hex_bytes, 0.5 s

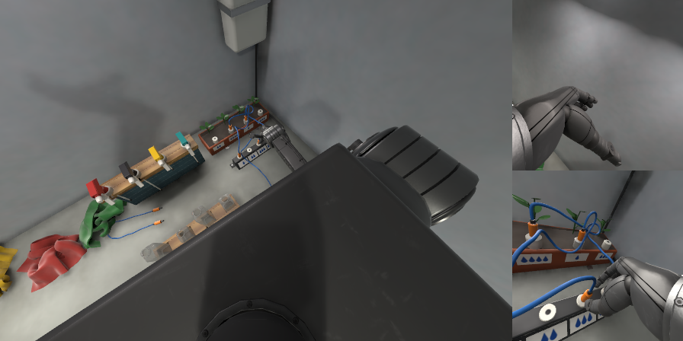R 23 697 483, -27 96 4, 14 0 99, 14, tips 13 21 105, 13 58 105, 6 37 62, -8 34 55, -18 33 50. L -446 73 100, 3 31 95, 100 3 -5, 81, tips 13 10 103, 18 -89 104, 3 -89 105, -11 -90 102, -24 -88 86. Base. Head -34 66. Camera 783, 0 91 41, 100 0 0

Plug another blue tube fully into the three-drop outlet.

831809812800800800EEC80A8467F18067C87F27F87FB7FF8018057F27FF8007F3800800800800800800000800800800800800800800800800800800800800800800800800800800800
